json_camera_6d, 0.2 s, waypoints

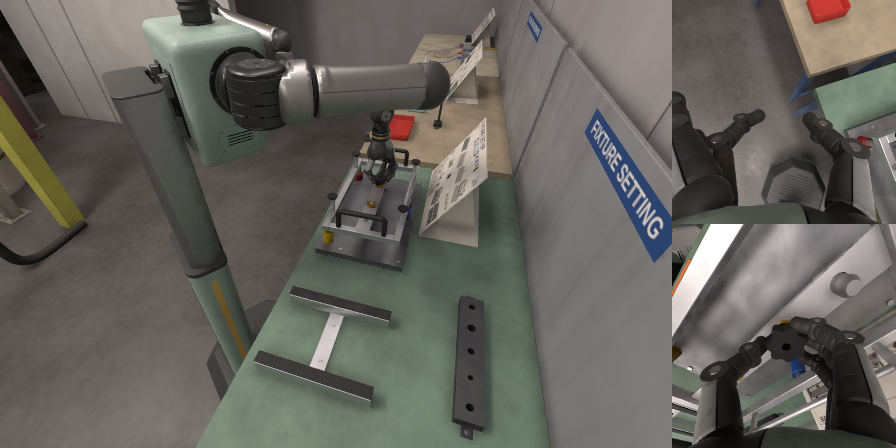R 153 -166 1153, 6 76 65, 84 -39 38, 39, tips 0 -26 144, 23 16 144, 0 30 147, -23 21 145. L -79 -479 1358, 41 32 85, 76 40 -51, 44, tips 0 31 145, 23 -102 129, 0 -30 147, -23 -100 132. Base. Camera 772, -2 -75 -66
{"right": {"position": [0.153, -0.166, 1.153], "rotation": [-0.541, -0.522, 0.659, 0.839, -0.388, 0.382], "gripper": 0.039, "thumb": [0.000, -0.026, 0.144], "index": [0.023, 0.016, 0.144], "middle": [0.000, 0.030, 0.147], "ring": [-0.023, 0.021, 0.145]}, "left": {"position": [-0.079, -0.479, 1.358], "rotation": [0.507, -0.858, 0.079, 0.759, 0.401, -0.513], "gripper": 0.044, "thumb": [0.000, 0.031, 0.145], "index": [0.023, -0.102, 0.129], "middle": [0.000, -0.030, 0.147], "ring": [-0.023, -0.100, 0.132]}, "base": [0.000, 0.000, 0.000]}

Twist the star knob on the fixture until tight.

{"right": {"position": [0.155, -0.165, 1.152], "rotation": [-0.528, -0.525, 0.668, 0.847, -0.380, 0.371], "gripper": 0.024, "thumb": [0.000, -0.009, 0.138], "index": [0.023, 0.016, 0.144], "middle": [0.000, 0.014, 0.143], "ring": [-0.023, 0.012, 0.142]}, "left": {"position": [-0.079, -0.479, 1.358], "rotation": [0.512, -0.856, 0.075, 0.755, 0.407, -0.514], "gripper": 0.044, "thumb": [0.000, 0.031, 0.145], "index": [0.023, -0.102, 0.129], "middle": [0.000, -0.030, 0.147], "ring": [-0.023, -0.104, 0.128]}, "base": [0.000, -0.001, 0.001]}
